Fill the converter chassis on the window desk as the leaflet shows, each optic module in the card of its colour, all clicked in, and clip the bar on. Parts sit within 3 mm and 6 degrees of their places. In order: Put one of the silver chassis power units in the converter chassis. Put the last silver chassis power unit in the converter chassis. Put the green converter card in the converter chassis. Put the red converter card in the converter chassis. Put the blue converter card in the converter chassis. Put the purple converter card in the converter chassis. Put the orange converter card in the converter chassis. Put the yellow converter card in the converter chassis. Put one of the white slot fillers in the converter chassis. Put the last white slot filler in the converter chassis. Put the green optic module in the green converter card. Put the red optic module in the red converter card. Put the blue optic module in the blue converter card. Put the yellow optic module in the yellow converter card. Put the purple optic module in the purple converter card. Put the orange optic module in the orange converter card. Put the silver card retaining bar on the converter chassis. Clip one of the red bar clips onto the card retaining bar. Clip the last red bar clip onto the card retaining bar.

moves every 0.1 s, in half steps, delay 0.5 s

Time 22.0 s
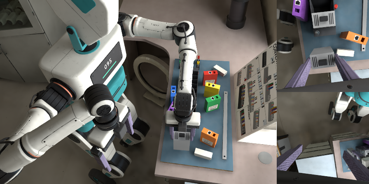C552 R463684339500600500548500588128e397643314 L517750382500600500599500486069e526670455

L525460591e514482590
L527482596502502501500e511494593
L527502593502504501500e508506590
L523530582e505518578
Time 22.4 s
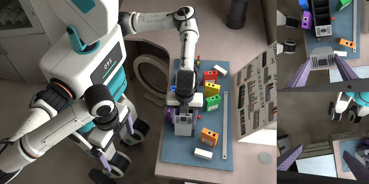C552 R463684339500600500548500588128e397643314 L520729391500600500599500486069e528659464

L517550561
L510554535
L504546517
L501526506
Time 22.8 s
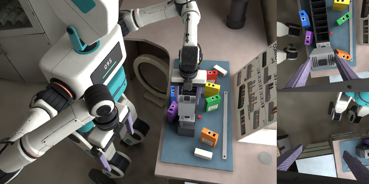C552 R463684339500600500548500588128e397643314 L525723411500600499599500483069e531655484

hold
hold
hold
hold
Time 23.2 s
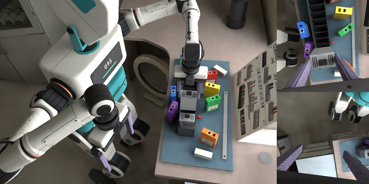C552 R463684339500600500548500588128e397643314 L529734422500600500598500482069e532662498

L501518498500502500500
L501536498
L500536500
L500528500
L498536499
L500548500e503516497
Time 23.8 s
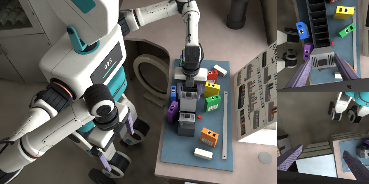C552 R463684339500600500548500588128e397643314 L529736423500600500598500482069e532663497

R500500500 L500558500e502518494
L500558500
L500546500
L500536500
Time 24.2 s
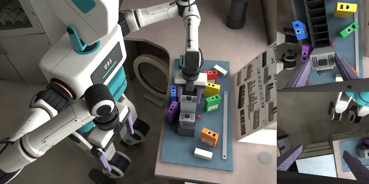C552 R463684339500600500548500588128e397643314 L529744422500600500598500481069e533667497

L500536500
L500542500
L500530500
hold
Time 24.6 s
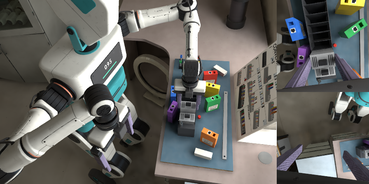C552 R463684339500600500548500588128e397643314 L529755422500600500598500481069e533671496

hold
hold
L502508501
L502502501500500500512
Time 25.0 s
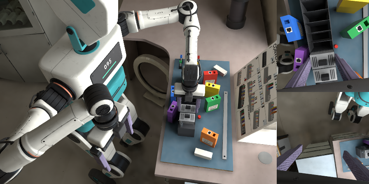C552 R462684339500600500548500588128e397643314 L529761422500600500598500481069e534674495

L500500500
hold
L500500500
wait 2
L500478500
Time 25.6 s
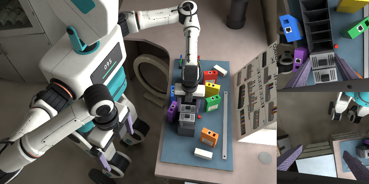C552 R462684339500600500548500588128e397643314 L529761422500600500598500481071e534674495

L504456501500498500500
L518440507500492500500
L532438514500486500503e495468525
L552448522500478500500e494472529
L567468530500470500500
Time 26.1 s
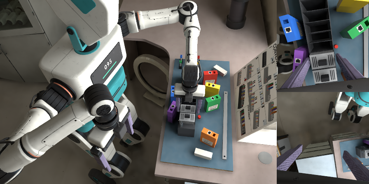C552 R463684339500600500548500588128e397643314 L529761423500600500598500481081e534673495

L577488533500466500500
L580502533500466500500
L577516533500466500500
L571526531501468498500
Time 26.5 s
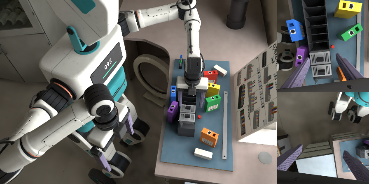C552 R463684339500600500548500588128e397643314 L533749424500600500599500487081e533669498

L553532524501476498500
L534532513501486498500
L515520504
L504506501
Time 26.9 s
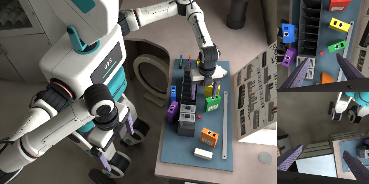C552 R463684339500600500548500588128e397643314 L551746432499600499599501515084e532669504

hold
hold
L497520500500498500500e500502500
L497540500e501508496
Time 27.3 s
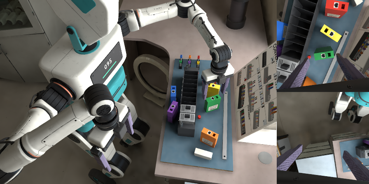C552 R463684339500600500548500588128e397643314 L561752436500600500595500530084e532672504

L500546500
L500538500
L500520500
hold
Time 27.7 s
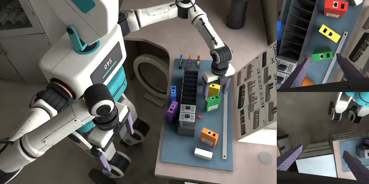C552 R463684339500600500548500588128e397642314 L561754436500600500595500530084e532672504

hold
L500500500500500500471
hold
hold
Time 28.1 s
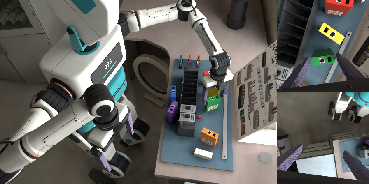C552 R463684339500600500548500588128e397643314 L561762436500600500595500531084e533675503

hold
hold
hold
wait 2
L500478500
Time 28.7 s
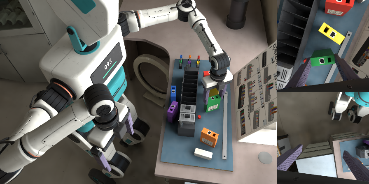C552 R463684339500600500548500588128e397643314 L561762436500600500595500531069e533675503

L500450500
L500420500
L497404503500502500500
L492404516500506500500e489456525
L485412537500510500500e485460540
L474432562500518500500e477476564
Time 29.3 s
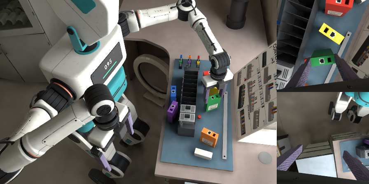C552 R463684339500600500548500588128e397643314 L561757436500600500595500531069e532673504

L464454580502524501500e470490579
L461474590502526501500
L460490592502528501500
L460504594500528503500
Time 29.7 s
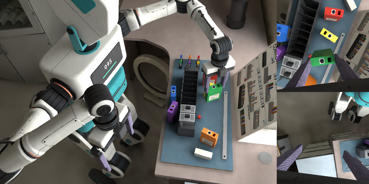C552 R463684339500600500548500588128e397643314 L559736440501600500596500527069e530665510

L459514596500528503500
L460526592500526500500
L463534584502524501500
L473536561502518501500
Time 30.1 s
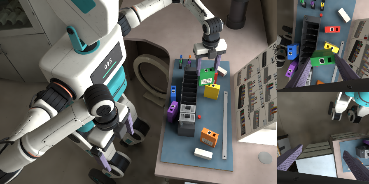C552 R463684339500600500548500588128e397643314 L551730459501600500600499507069e522665529

L483534536502512501500
L493522515
hold
hold
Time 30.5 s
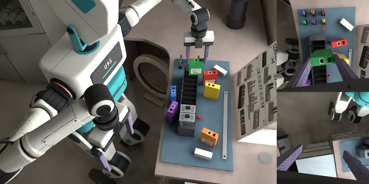C552 R462684339500600500548500588128e397643314 L542735479501600499599499487069e509672547

hold
L502508501
L502518501
L502526501
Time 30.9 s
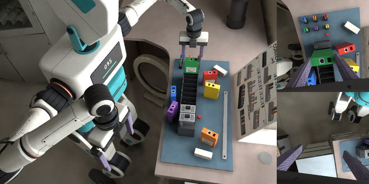C552 R463684339500600500548500588128e397643314 L540740484500600500598500482069e505674550

L500532500
L500544500
L500556500
L500552500
L500540500
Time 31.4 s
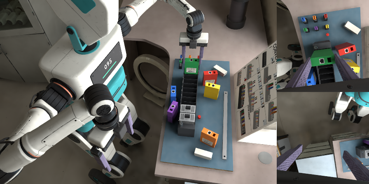C552 R463684339500600500548500588128e397643314 L540743484500600500598500482069e505675550

L500532500
L500532500
L502536501
L502534501
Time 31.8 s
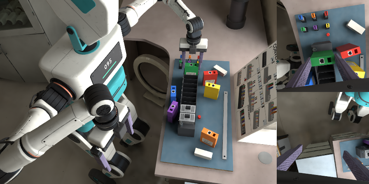C552 R463684339500600500548500588128e397643314 L540753484500600500598500482069e505676550

L500524500
hold
L502518501
hold
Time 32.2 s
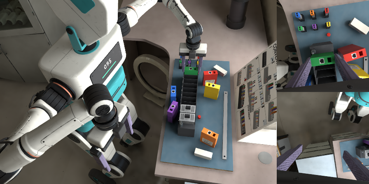C552 R462684339500600500548500588128e397643314 L540759484500600500598500482069e506677549

L502516501
L502508501
L502502501500500500513
L502500501
hold
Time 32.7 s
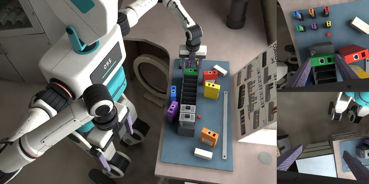C552 R462684339500600500548500588128e397643314 L540761484500600500598500482069e506677549

hold
hold
hold
hold
hold
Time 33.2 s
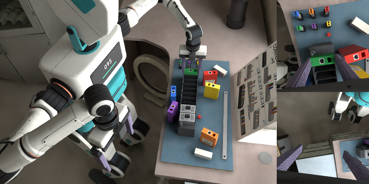C552 R462684339500600500548500588128e397643314 L540761484500600500598500482075e506677549

L501480498
L504460498500498500500
Re500500500 L519446495498496499500e503484497
L536444491500492500503
L558454486500488500500
L574472484500484500500
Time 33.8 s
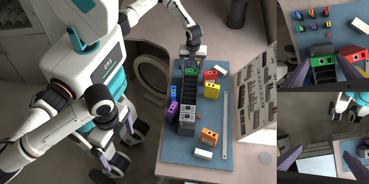C552 R463684339500600500548500588128e397643314 L540760484500600500598500482082e506677549

L581496481500484500500
L575516482500484500500
L554528488501488498500
L528530495
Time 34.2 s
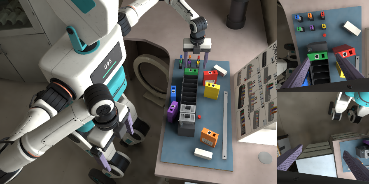C552 R462684339500600500548500588128e397643314 L548748482500600500599500488082e509674546

L511520499500498497500
hold
L500502500
hold
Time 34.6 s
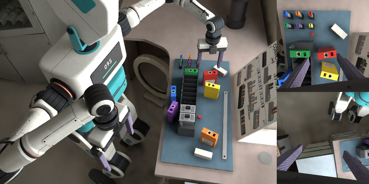C552 R463684339500600500548500588128e397643314 L564750478499600500600501499085e518673537

L500504500
L500522500
L498540499
L498544499
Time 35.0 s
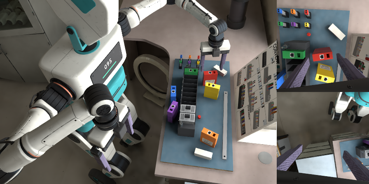C552 R463684339500600500548500588128e397643314 L565752478500600500600500500085e518673536

L500538500
L500522500
L500506500
hold
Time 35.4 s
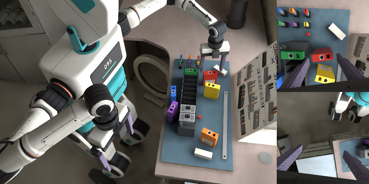C552 R463684339500600500548500588128e397643314 L565757478500600500600500500085e519674536

L500498500500500500471
L500500500
Le501494498
hold
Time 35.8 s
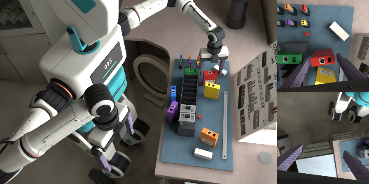C552 R463684339500600500548500588128e397643314 L565762478501600500600499500085e519676535

hold
hold
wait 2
L500478500
L500450500
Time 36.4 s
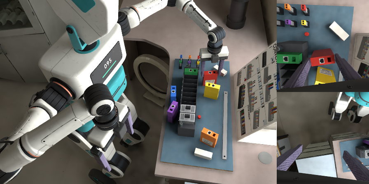C552 R463684339500600500548500588128e396642314 L565762478501600500600499500069e519675535

L501420498
L497404500
L490400499500502500500
L480410499500504500500e488476511
L454430496500510500500e484480516
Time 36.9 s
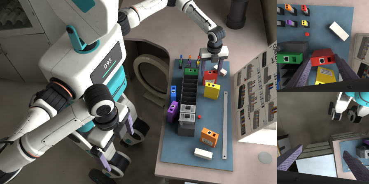C552 R463684339500600500548500588128e396642314 L565759478501600500600499500069e519674536

L430452493500514503500
L411482494500518503500
L409508494500518503500
L429524495499514502500
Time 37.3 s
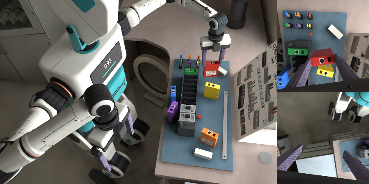C552 R463684339500600500548500588128e397642314 L563738478501600500600499499069e516669538

L454528496499510502500
L478520498
hold
hold
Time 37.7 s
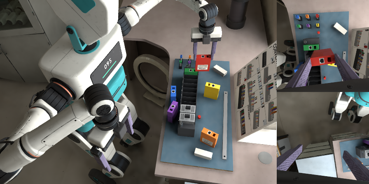C552 R463684339500600500548500588128e397642314 L547730477501600500599499488069e511670544

hold
L500520500
L499538502
L499538502
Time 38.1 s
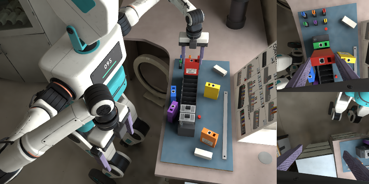C552 R463684339500600500548500588128e397642314 L539735476500600499598500482069e509671546

L500530500
L500538500
L498552499
L500558500
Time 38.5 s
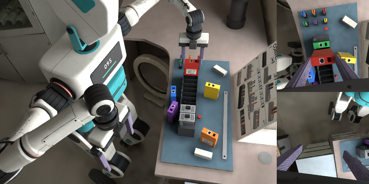C552 R463684339500600500548500588128e397642314 L539737476500600499598500482069e509672546

L500558500
L500548500
L500536500
L500536500
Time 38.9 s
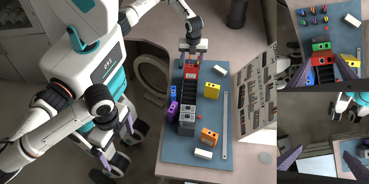C552 R463684339500600500548500588128e397642314 L539747476500600499598500482069e510674546

Re499500502 L500538500e505500494
L500528500
hold
hold
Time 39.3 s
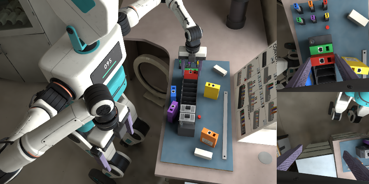C552 R462684339500600500548500588128e397642314 L539757476500600500598499482069e511676545

L500508503
L500502503500498500512
hold
hold
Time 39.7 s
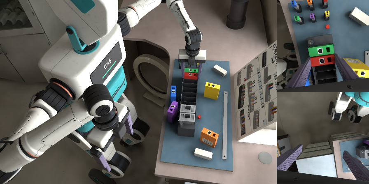C552 R462684339500600500548500588128e396642314 L539761476500600500598500481070e511675544

hold
L500500500
L500498500500500500500
hold
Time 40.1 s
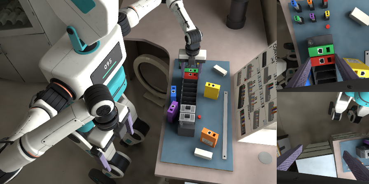C552 R463684339500600500548500588128e396642314 L539761476500600500598500482069e511676544

hold
L498478496500494500500
L492456491500484500503
L478450479500460500500
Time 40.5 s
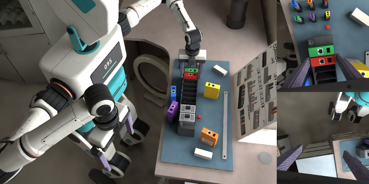C552 R463684339500600500548500588128e396642314 L539761476500600500598500482081e511676544

L467456467500438500500
L462468461500428500500
L460480461502424501500
L460488461500424503500e524486471
